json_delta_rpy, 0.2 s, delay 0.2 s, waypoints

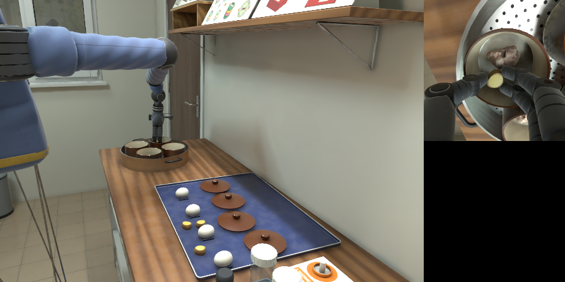R 837 284 76, 2 13 -99, -55 -83 -11, 20, tips 0 -22 176, 15 21 179, -15 20 178. Base. Camera -81 -1188 599, 64 71 -29, 74 -67 2

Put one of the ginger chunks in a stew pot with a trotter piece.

{"arm": {"position": {"x": -0.1, "y": -0.3, "z": 0.3}, "grip": 0.19, "thumb": {"thumb_x": 0.0, "thumb_y": -4.1, "thumb_z": 0.0}, "index": {"index_x": 0.0, "index_y": 3.8, "index_z": 0.1}, "middle": {"middle_x": 0.0, "middle_y": 4.1, "middle_z": 0.0}}, "base": {"forward": 0.0, "left": -0.1, "turn_left": -0.1}}
